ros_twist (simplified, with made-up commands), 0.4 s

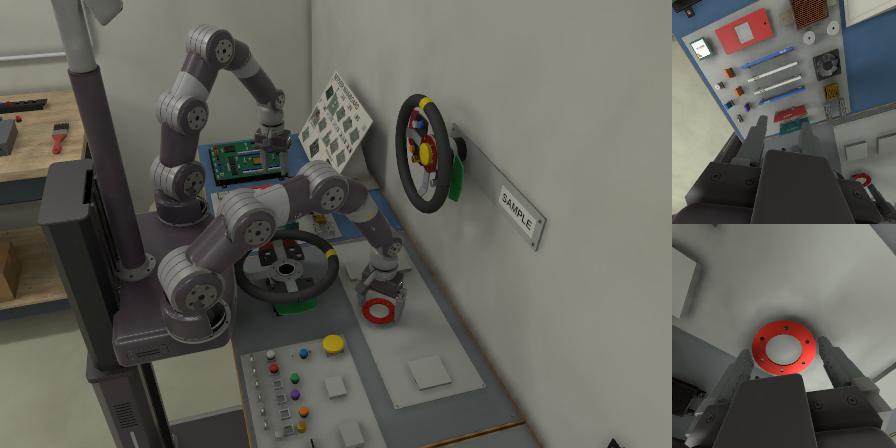R 509 -71 894, 1 1 -100, 71 -71 0, 94. L 334 393 1063, 1 0 -100, 87 -50 1, 46. Base. Camera 93 -1014 1951, 23 76 -61, 96 -28 2

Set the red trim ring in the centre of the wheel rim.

right_twist: {linear: {x: 0.000, y: 0.001, z: -0.010}, angular: {x: 0.00, y: 0.00, z: 0.00}}
right_gripper: {position: 0.094}
left_twist: {linear: {x: 0.000, y: 0.000, z: 0.000}, angular: {x: 0.00, y: 0.00, z: 0.00}}
left_gripper: {position: 0.046}
cmd_vel: {linear: {x: 0.000, y: 0.000}, angular: {z: 0.000}}
